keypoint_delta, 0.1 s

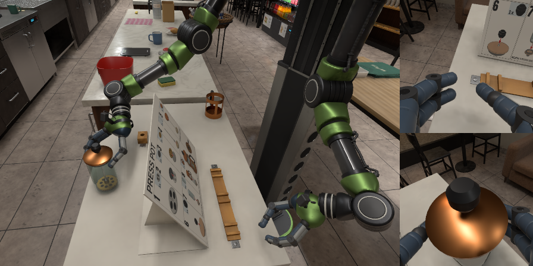R -286 515 506, -36 53 -77, -90 0 43, 73, tips 0 -45 145, 12 45 147, -12 46 147. L 208 550 300, -79 57 -22, -26 0 97, 24, tips 0 21 146, 12 -20 147, -12 -20 146. Base. Camera 642, 3 62 79, 100 -5 0

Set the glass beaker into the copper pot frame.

R500498500486500507513500494t500521497i500483498m500481498 L500500500499500504501500496t500500500i500500500m500500500 B500500500
